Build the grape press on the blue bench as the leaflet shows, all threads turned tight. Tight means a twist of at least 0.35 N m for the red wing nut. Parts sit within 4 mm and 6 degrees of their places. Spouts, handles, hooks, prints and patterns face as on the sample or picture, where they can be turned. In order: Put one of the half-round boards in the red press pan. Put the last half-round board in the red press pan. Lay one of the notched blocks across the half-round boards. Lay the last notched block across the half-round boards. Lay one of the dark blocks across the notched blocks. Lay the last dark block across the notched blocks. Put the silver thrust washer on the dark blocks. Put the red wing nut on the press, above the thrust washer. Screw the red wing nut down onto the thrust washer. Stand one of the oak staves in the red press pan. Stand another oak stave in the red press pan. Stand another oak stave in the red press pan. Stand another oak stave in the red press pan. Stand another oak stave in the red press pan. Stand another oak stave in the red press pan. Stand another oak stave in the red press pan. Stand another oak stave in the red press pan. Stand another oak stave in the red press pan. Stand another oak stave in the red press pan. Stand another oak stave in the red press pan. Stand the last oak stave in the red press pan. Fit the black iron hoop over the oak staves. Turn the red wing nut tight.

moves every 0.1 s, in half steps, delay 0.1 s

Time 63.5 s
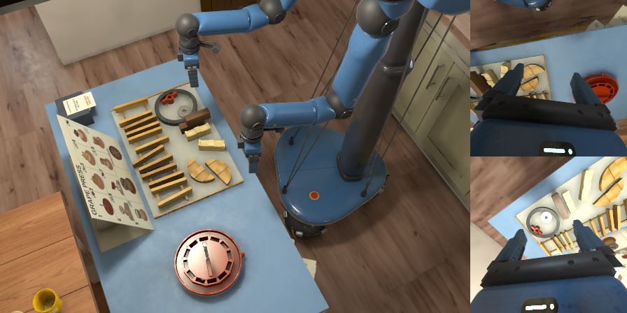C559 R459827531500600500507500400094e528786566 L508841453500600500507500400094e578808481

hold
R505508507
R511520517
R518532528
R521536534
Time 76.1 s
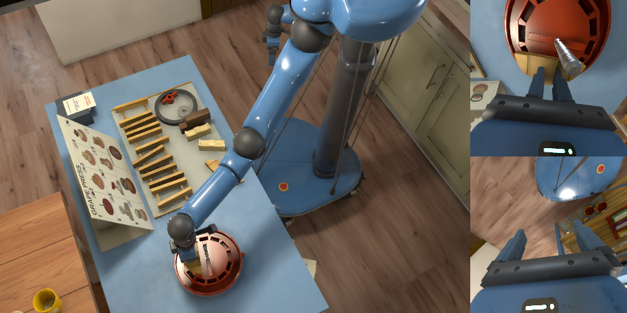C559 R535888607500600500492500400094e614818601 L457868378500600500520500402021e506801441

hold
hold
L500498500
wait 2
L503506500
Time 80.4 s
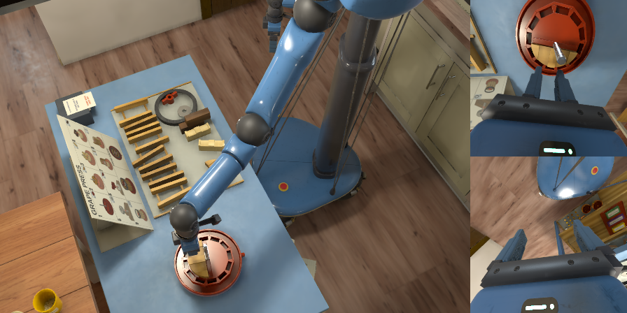C559 R535868607500600500492500400094e614798601 L459854382500600500520500402028e508785443

L514524617500496500500
L528538625500492500500
L536544625500486500500
L541548623502482501500
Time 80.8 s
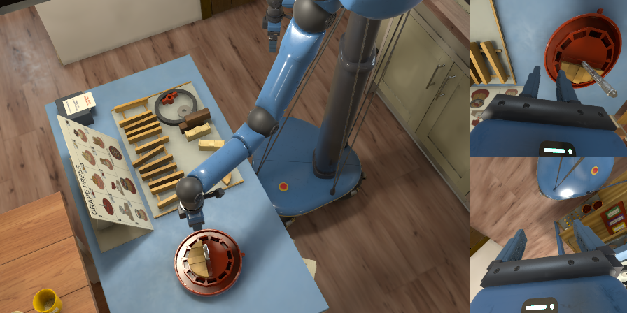C559 R535868607500600500492500400094e614798601 L463860406500600499525499403034e517803462

L543548620503480500500
L546548617501478498500
L546548617500478500500
L547546618502476501500
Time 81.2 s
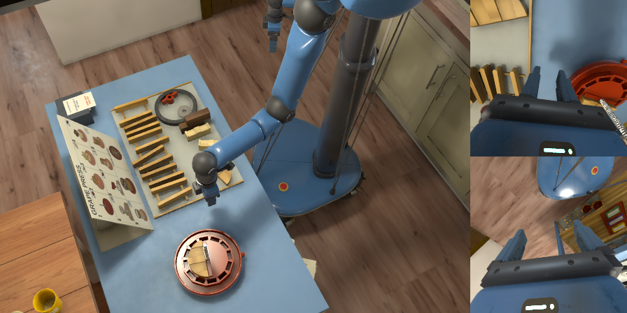C559 R535868607500600500492500400094e614798601 L473871432500600499540499408034e532814482

L548542616503472500500
L545536611501472498500
L536526601500474500500
L523512579502478501500
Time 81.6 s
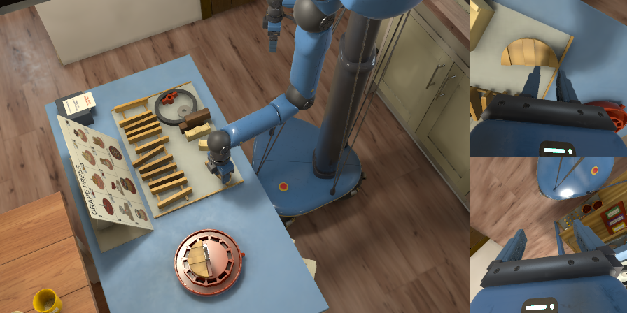C559 R535868607500600500492500400094e614798601 L483879457500600499557499418034e549817497

L512500557502484501500
L505494538
L501494524501496498500
L498494514
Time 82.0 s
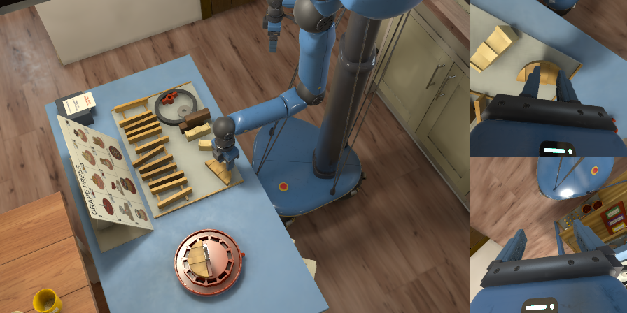C559 R535868607500600500492500400094e614798601 L486879469500600500565500424034e559816502

L496494507
hold
hold
hold
L499510502
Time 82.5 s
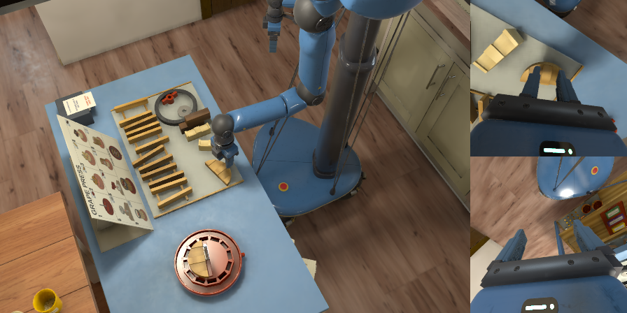C559 R535868607500600500492500400094e614798601 L485878471500600500566500425034e559816501

L499520502
L499528502
L499530502500500503466
L500522500
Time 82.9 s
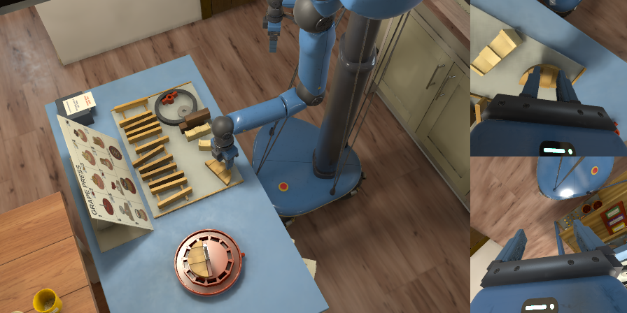C559 R535868607500600500492500400094e614798601 L485882471500600500566500425034e558816501

L500514500500500500500
L500506500
L500502500
hold
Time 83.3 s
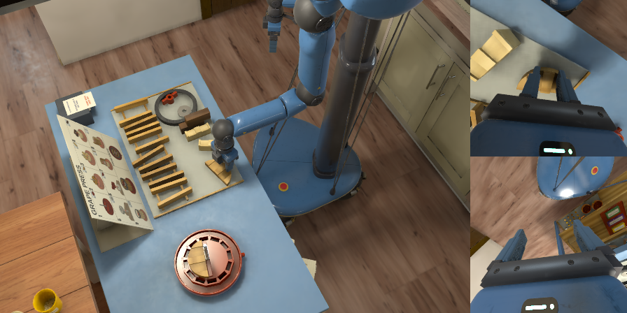C559 R535868607500600500492500400094e614798601 L485886471500600500566500425034e558816501

hold
hold
hold
L500494500
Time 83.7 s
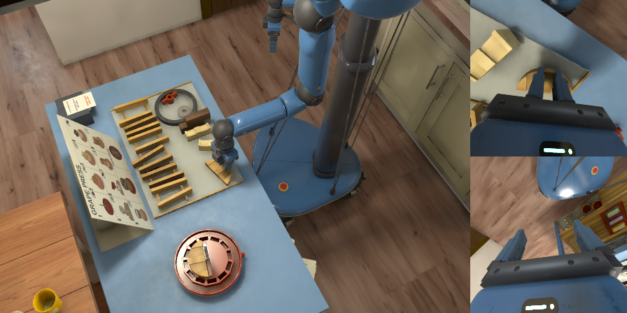C559 R535868607500600500492500400094e614798601 L485886471500600500566500425021e558816501

L501488496
L501478483
L502468460
L504460420496504499500
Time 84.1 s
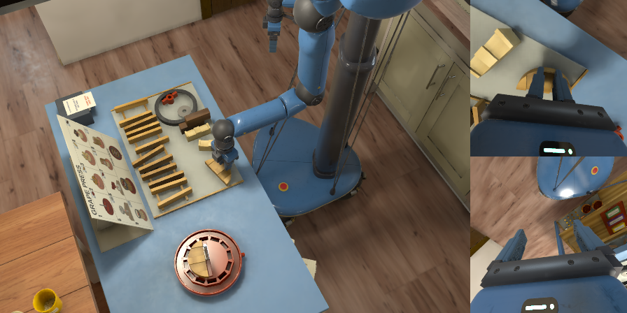C559 R535868607500600500492500400094e614798601 L485883469499600501566501425021e558816501

L508464394498508499500
L508468379500512500500
L509474374500516500500
L509476374498518499500
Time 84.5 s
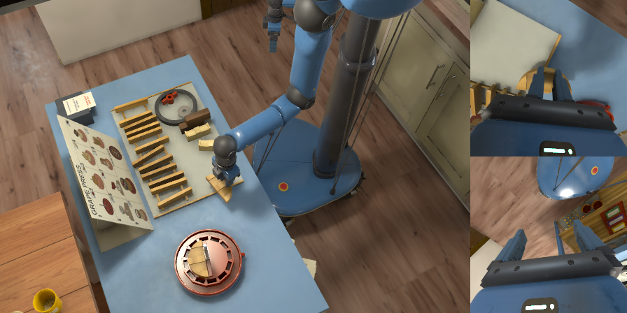C559 R535868607500600500492500400094e614798601 L486875445499600501560501420021e550817498

L506478375498520499500
L506480375498522499500
L507482373497522500500
L506484372499524502500
